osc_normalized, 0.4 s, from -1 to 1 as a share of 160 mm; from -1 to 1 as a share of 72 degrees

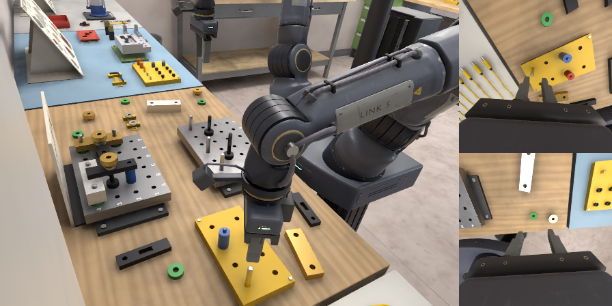R 285 -381 173, 0 0 -100, 0 -100 0, 50. L 506 327 115, 0 0 -100, -49 -87 1, 24. Base. Camera 733 600 540, -42 -70 -57, -88 46 8

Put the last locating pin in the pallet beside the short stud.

[0.000, 0.000, 0.000, 0.000, 0.000, 0.000, 0.09, 0.007, 0.032, -0.162, 0.000, 0.000, 0.000, 0.56, 0.000, 0.000, 0.000]
